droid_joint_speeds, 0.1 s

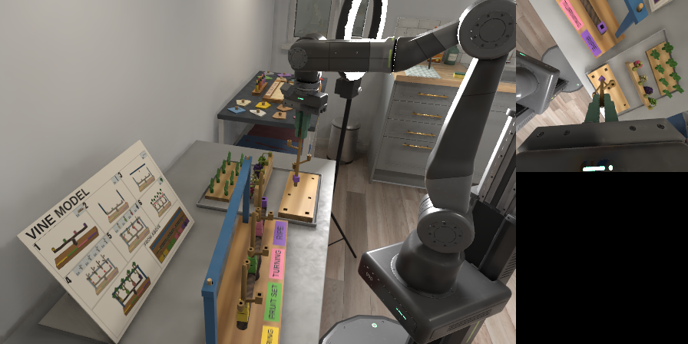R joints 47 13 84 0 83 -79, 287 -339 300, 0 0 -100, 53 -85 0, 8. Torso joints 408. Base. Camera 742 434 692, -34 -79 -51, -93 37 4

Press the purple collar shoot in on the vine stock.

[-0.28, -0.01, -0.15, -0.03, 0.09, 1.75, 1.00, 0.000, 0.000, 0.000, 0.00]
